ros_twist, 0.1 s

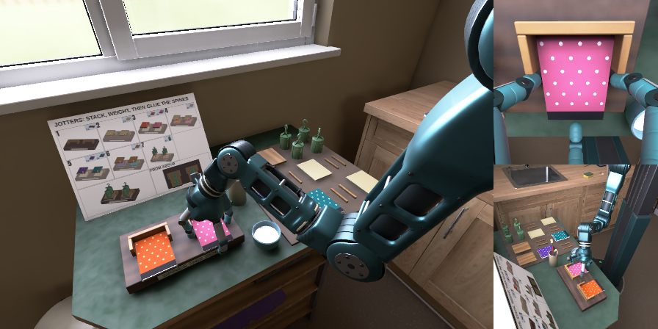R 306 306 47, 0 0 -100, -17 -98 0, 91, tips 0 -57 152, 49 29 153, -41 24 151. Base. Camera -103 266 551, 80 -10 -59, -14 -99 -2

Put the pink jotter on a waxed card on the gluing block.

twist: {linear: {x: -0.001, y: 0.001, z: 0.011}, angular: {x: 0.00, y: 0.00, z: 0.00}}
gripper: {position: 0.094}
thumb: {thumb_x: 0.000, thumb_y: 0.000, thumb_z: 0.000}
index: {index_x: 0.000, index_y: 0.000, index_z: 0.000}
middle: {middle_x: 0.000, middle_y: 0.000, middle_z: 0.000}
cmd_vel: {linear: {x: 0.000, y: 0.000}, angular: {z: 0.00}}
